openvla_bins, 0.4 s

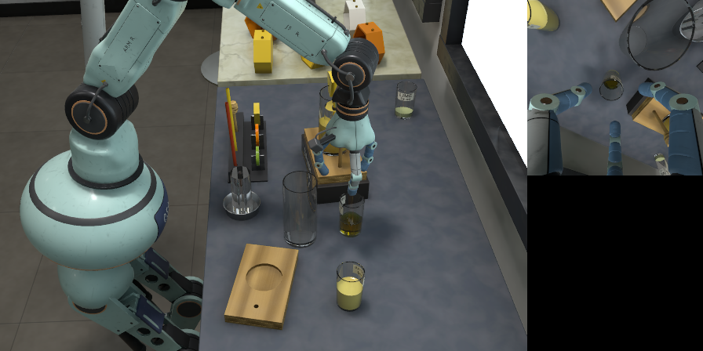R 167 -3 1321, 2 77 64, -14 -63 77, 74, tips 0 -45 147, 39 23 147, -39 23 147. Base. Camera 997, -4 -77 -63

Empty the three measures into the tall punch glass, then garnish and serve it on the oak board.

139 137 138 129 125 125 133 128 128 128 128 128 128 128 128 128 128 128 128
